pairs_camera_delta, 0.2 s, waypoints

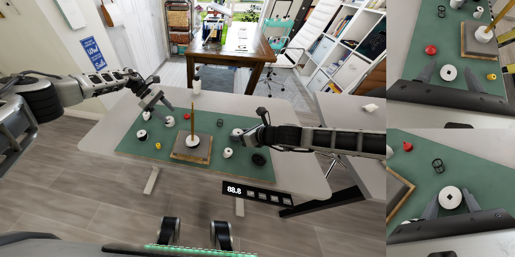R 195 24 563, -37 1 93, 85 -39 35, 54. L -111 -65 585, 67 64 39, -32 71 -62, 67. Base. Head 4 49. Camera 469, 0 -66 -75

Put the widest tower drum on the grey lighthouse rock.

R: position x=+0 y=+0 z=+0 grip=-7 | L: position x=+0 y=+0 z=+0 | base forward=+0 left=+0 turn_left=+0.0 | head pan=+0.0 tilt=-0.1
